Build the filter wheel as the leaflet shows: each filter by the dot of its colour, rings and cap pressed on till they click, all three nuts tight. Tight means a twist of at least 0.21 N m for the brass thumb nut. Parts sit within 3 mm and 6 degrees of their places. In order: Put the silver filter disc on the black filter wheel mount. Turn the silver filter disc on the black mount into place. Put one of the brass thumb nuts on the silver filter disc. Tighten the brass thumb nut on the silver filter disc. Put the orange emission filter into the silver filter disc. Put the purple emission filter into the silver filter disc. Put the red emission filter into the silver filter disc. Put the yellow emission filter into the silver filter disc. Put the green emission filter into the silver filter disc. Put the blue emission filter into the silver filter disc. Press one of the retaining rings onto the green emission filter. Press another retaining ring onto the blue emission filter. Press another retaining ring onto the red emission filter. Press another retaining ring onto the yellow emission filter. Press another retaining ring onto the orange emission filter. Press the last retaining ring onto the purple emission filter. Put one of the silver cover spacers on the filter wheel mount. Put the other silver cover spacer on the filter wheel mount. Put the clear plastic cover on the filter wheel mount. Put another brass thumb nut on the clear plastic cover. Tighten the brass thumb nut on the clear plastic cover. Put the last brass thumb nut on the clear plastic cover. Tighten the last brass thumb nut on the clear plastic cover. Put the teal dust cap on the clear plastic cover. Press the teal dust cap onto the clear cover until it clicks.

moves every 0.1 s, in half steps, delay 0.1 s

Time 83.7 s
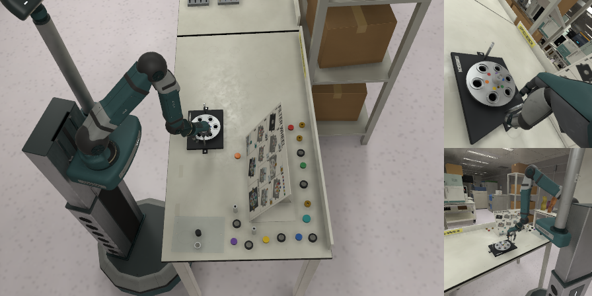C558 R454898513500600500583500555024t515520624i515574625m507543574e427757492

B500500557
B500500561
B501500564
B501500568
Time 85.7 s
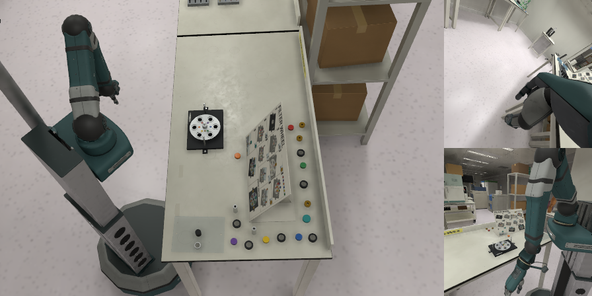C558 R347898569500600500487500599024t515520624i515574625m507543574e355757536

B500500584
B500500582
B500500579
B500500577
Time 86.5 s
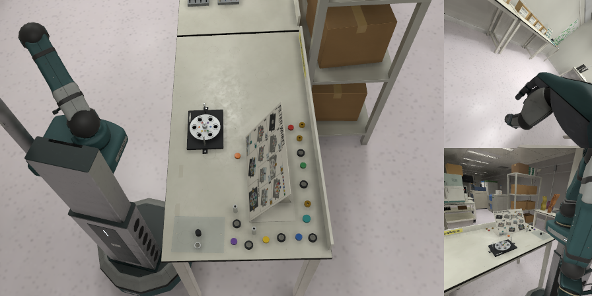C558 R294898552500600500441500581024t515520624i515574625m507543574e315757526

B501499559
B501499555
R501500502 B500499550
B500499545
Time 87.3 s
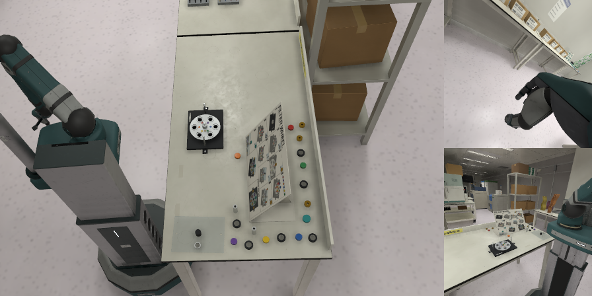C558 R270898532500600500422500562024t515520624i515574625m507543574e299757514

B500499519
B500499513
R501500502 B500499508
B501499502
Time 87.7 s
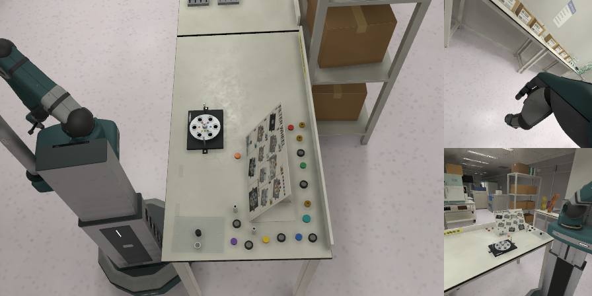C558 R266898527500600500418500558024t515520624i515574625m507543574e296757511

B503499495
B507499486
R501500502 B511499477
B515499469
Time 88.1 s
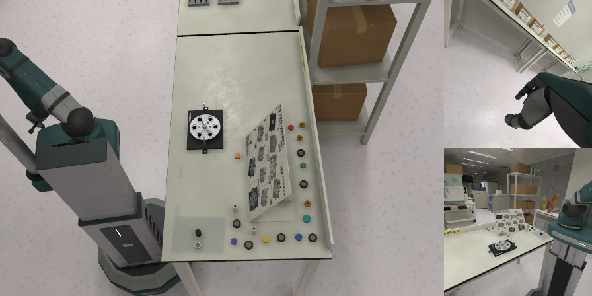C558 R267898530500600500419500559024t515520624i515574625m507543574e297757513

R501500502 B519499462
B522499456
B525498449
R503500501 B528498442
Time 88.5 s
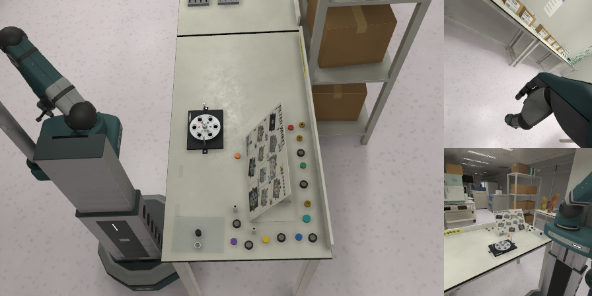C558 R276898547500600500427500568024t515520624i515574625m507543574e303757527

B531498437
B534498432
R501500502 B536498427
B536497423
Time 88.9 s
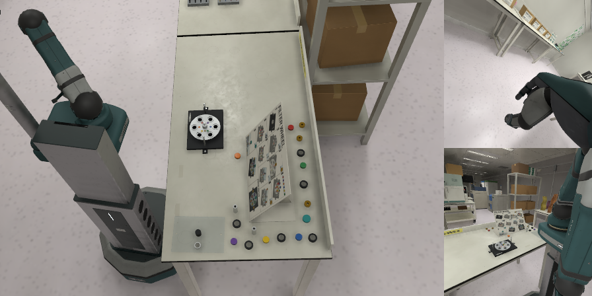C558 R295898574500600500442500581024t515520624i515574625m507543574e318757549

B537497420
B538497420
B538497421
B538497420
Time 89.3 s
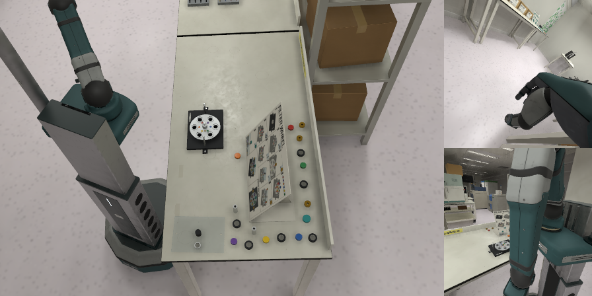C558 R329898604500600500466500594024t515520624i515574625m507543574e348757576

B537497421
B535497424
B534498428
B532498434
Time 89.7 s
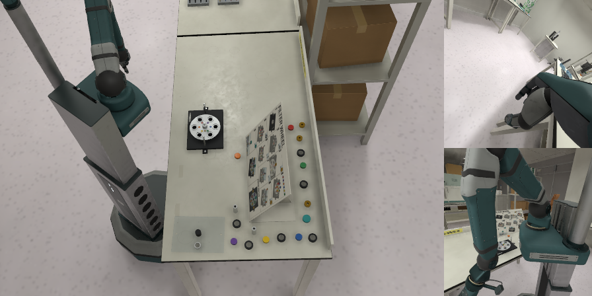C558 R361898620500600500486500599024t515520624i515574625m507543574e369757587

B529498438
B526498444
B523499452
R499498498 B520499460
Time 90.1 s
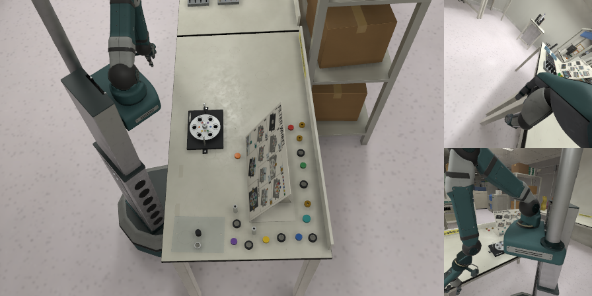C558 R392898629500600500506500600024t515520624i515574625m507543574e394757594

B516499466
B512499474
B507499482
R497500499 B503500491
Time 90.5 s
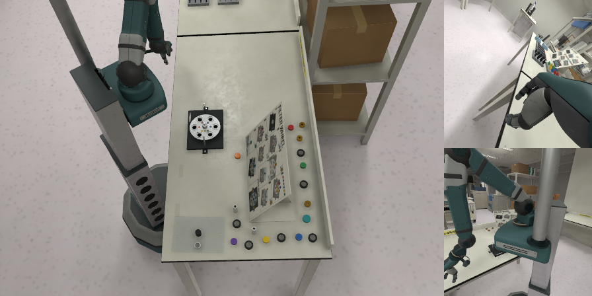C558 R410898631500600500516500599024t515520624i515574625m507543574e409757597

hold
hold
hold
R542500477501508497500 B500500500
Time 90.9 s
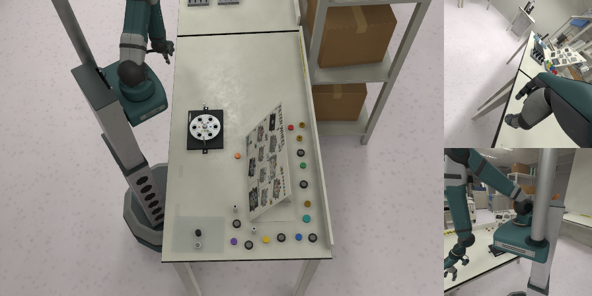C558 R411898631500600500517500599024t515520624i515574625m507543574e409757597

R580500454501514493500
R599500444501518490500
R603502442500520491500
R603502442499522489500
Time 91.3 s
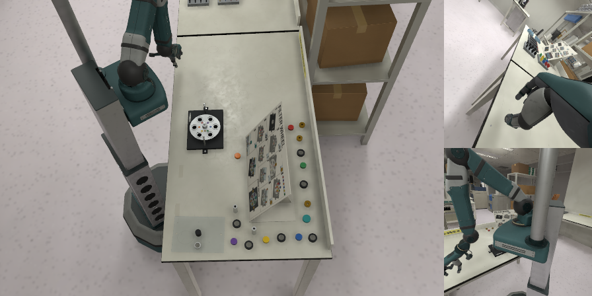C558 R426898622505600500527498596024t515520624i515574625m507543574e422758594

R603500442499522489500
R605500441499522489500
R605502441497522490500
R605502441496522488500
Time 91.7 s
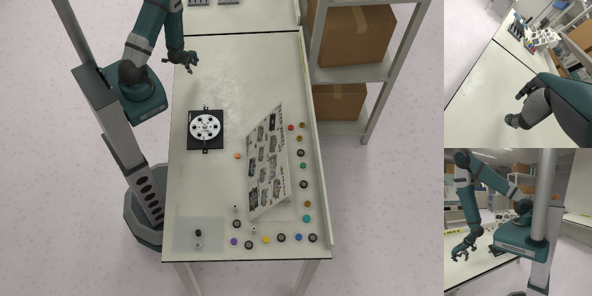C558 R444898612510599499540497592024t515520624i515574625m507543574e433758589

R605502443496520488500
R605500441496520488500
R605500441495520491500
R606500440495520491500
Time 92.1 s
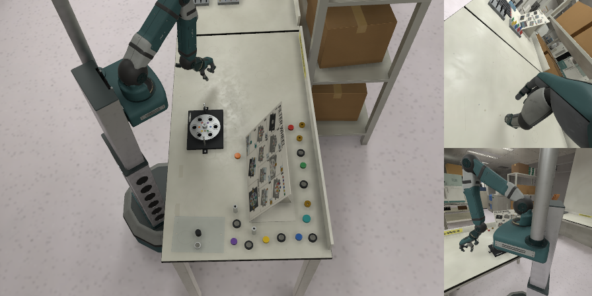C558 R465899600517598494553496585024t515520624i515574625m507543574e447759579

R605502441494518489500
R605502441493516490500
R605500441493516490500
R604500439493514492500
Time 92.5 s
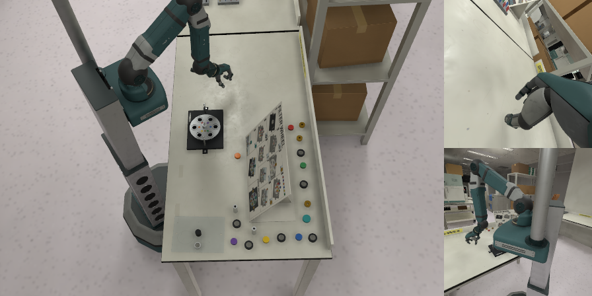C558 R489899586522597487564496576024t515520624i515574625m507543574e459760565

R602500440493512492500
R603500442492512493500
R603500442492510493500
R603500442491508491500
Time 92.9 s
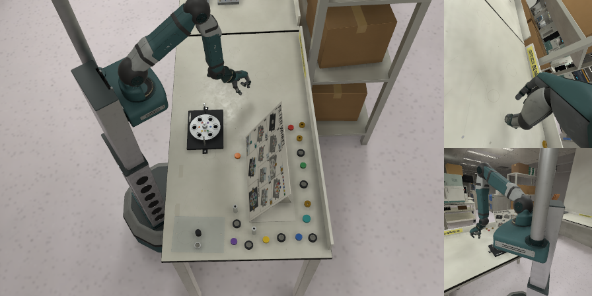C558 R510899574525595480571496570024t515520624i515574625m507543574e465763555

R600502441491508491500
R598502442492508493500
R599500444492506493500
R599500444490504494500
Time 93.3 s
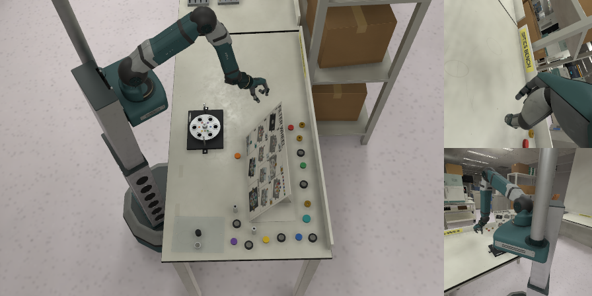C558 R528899563528592473574497567024t515520624i515574625m507543574e469766548

R601500443490504494500
R599500444492504493500
R599500444492502493500
R600500446490502494500
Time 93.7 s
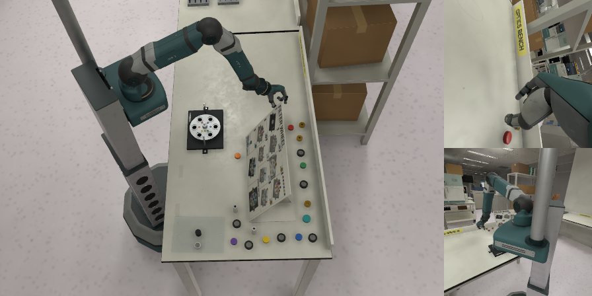C558 R549900551530589466576499565024t515520624i515574625m507543574e474773541

R592500448490502494500
R557500467
R521500489
hold
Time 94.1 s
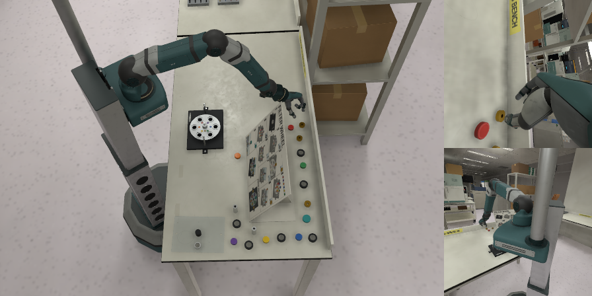C558 R567900541533586460577500564024t515520624i515574625m507543574e478781536

hold
hold
hold
hold
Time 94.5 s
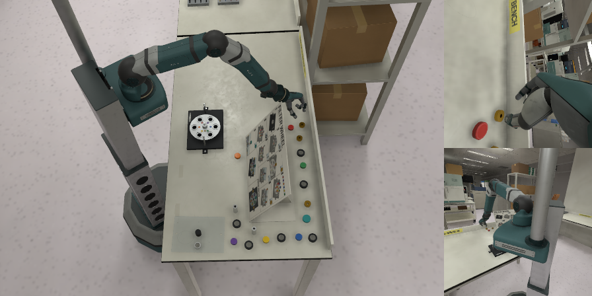C558 R567900541533586460577500564024t515520624i515574625m507543574e478781536

R513500473500504500500
R525500450500508500500
R519500460
R508500485500502500500
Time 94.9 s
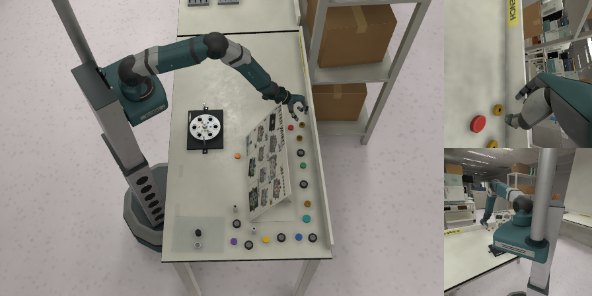C558 R570900535532586459579500561024t515520624i515574625m507543574e479782533

R499500498
hold
hold
hold
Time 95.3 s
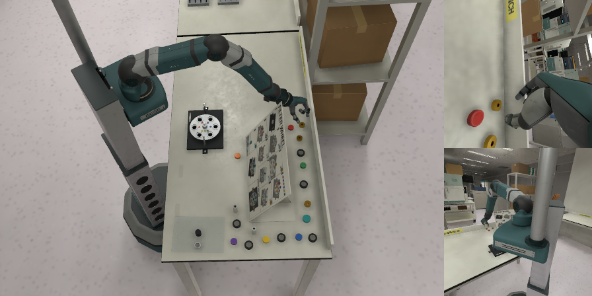C558 R570900534531586459579500561024t515520624i515574625m507543574e479783532

hold
hold
R502528499
R501552497
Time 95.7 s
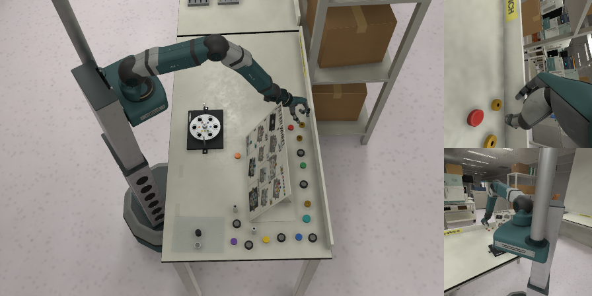C558 R570900534531586459579500561024t515520624i515574625m507543574e479785532

R501554497
R502536499
R498524501
R498518501
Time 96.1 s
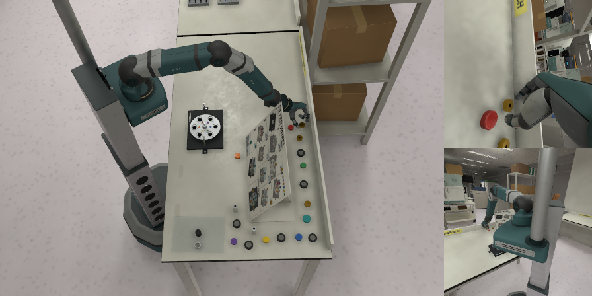C558 R571909533531586459580500561024t515519624i515574625m507543574e481791532

hold
R500504500
hold
Rt500505500i500495500
hold
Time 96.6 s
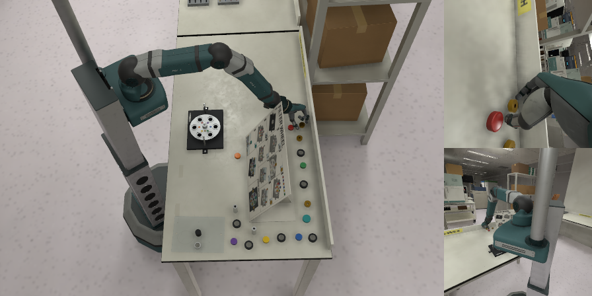C558 R570912533531586459580500561024t515520624i515574625m507543574e481793532

Ri500495500
Rt500504500i500495500
Ri500495500
Rt500503500i500495500
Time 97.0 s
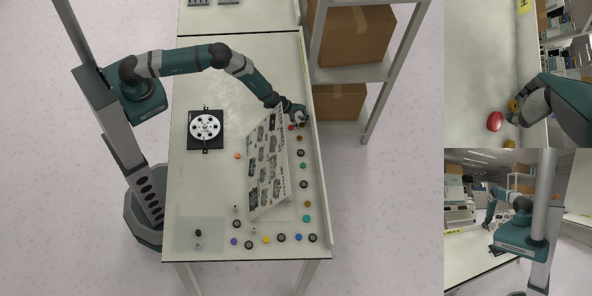C558 R570912533531586459580500561017t515524624i515569625m507543574e481793532

Rt500503500i500494500
Rt500499500i500499500
Rt501503500i501495499
Rt501507498i502492497m500500497
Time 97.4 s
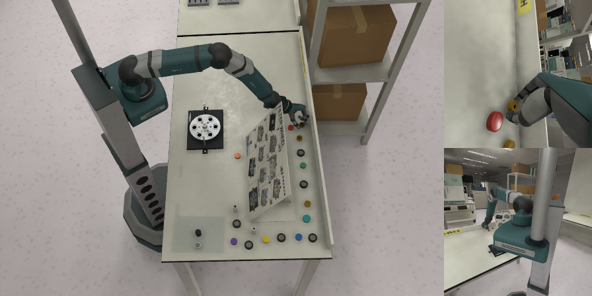C558 R570912533531586459580500561014t515525624i515565626m507543574e481793532

Rt501508498
Rt501509498i501492498m500500497
Rm500500497
Ri500493499m500500497
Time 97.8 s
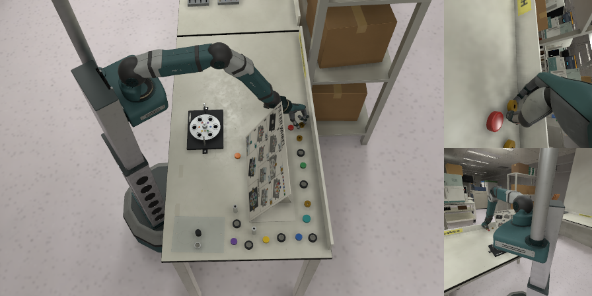C558 R570912533531586459580500561012t515526624i516563625m507543571e481793532

Rm500500497
R491482505
R475452513500498500500m500500497
R453442526500494500500
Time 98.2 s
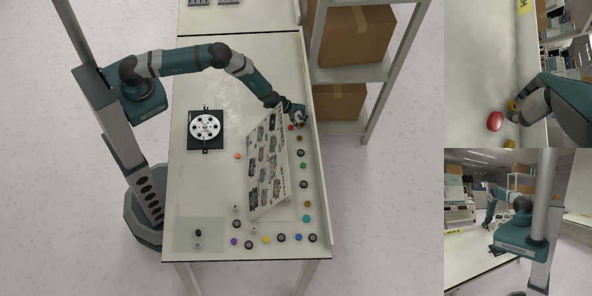C558 R570911533531586459579500561012t515527624i515564626m507543568e481792532

R428458539500492500500
R413478545500490500500m500501497
R409484547500490500500
R408484548501488502500
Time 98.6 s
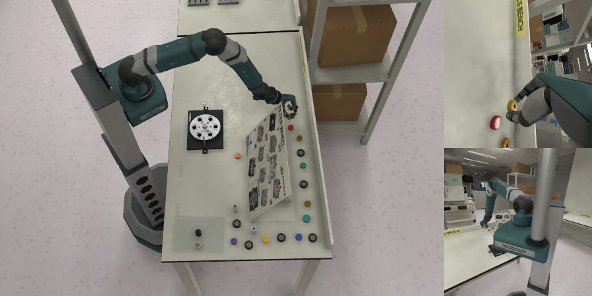C558 R554901542534585461575500566012t515527624i515564626m507544564e476775538

R407484551501488502500
R407486551499486503500
R409486550498486501500
R428488539500488500500
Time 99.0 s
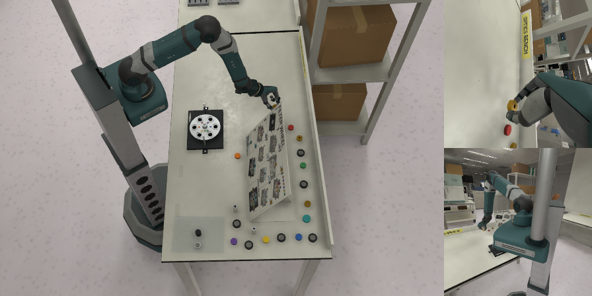C558 R537898552537585464570500571012t515527624i515564626m507544563e472768543

R463494520
hold
hold
hold
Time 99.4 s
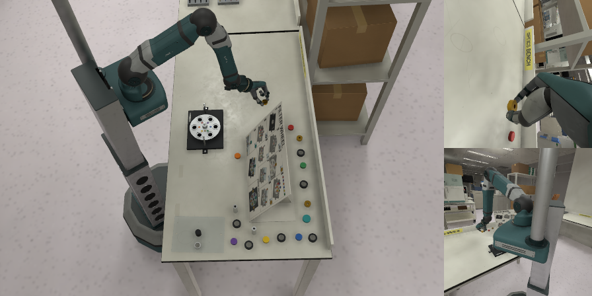C558 R528897557539585465566500575012t515527624i515564626m507544563e469765546

B497500500
B489500500
B476500500
B463500500
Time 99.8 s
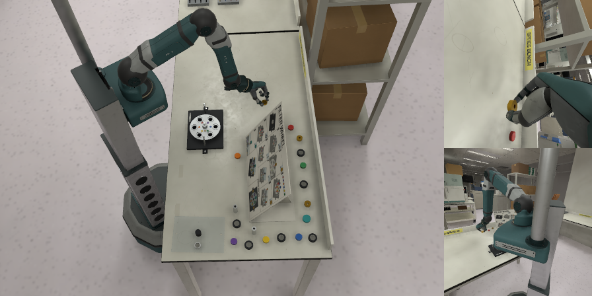C558 R526897556539585465566500575012t515527624i515564626m507544563e465765544

B452500499
B444500499
B438500499
B435500500
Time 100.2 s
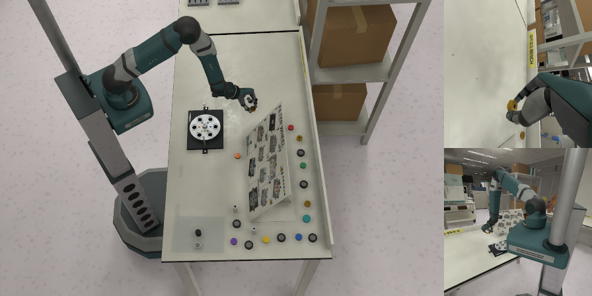C558 R509897544539585465566500575012t515527624i515564626m507544563e446765531

B434500500
B436500500
B441500500
B448500500
